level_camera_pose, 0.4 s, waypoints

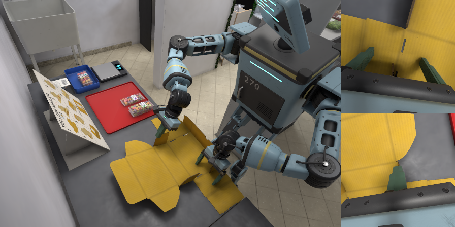R 11 776 604, -39 88 -26, -56 0 83, 0. L 235 856 466, -29 94 -19, -55 0 83, 108. Base. Camera 1734, 6 72 69, 100 -9 0
R503694401461588474444500583000 L559714366471594481445500583108 B500500500

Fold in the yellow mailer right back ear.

R513693408463589475444500583000 L558718366471594481444500583108
